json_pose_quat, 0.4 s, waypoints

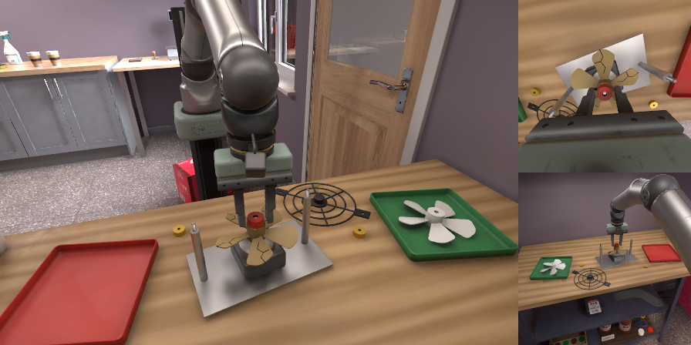R 725 20 960, 0 0 -100, -11 -99 0, 36. Base. Camera 1082 -63 1258, -84 22 -50, 27 96 -3
{"arm": {"position": [0.725, 0.020, 0.960], "rotation": [0.000, -0.999, 0.053, -0.002], "gripper": 0.036}, "base": [0.000, 0.000, 0.000]}

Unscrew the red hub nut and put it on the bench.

{"arm": {"position": [0.725, 0.020, 0.959], "rotation": [-0.001, -0.861, 0.509, -0.002]}}
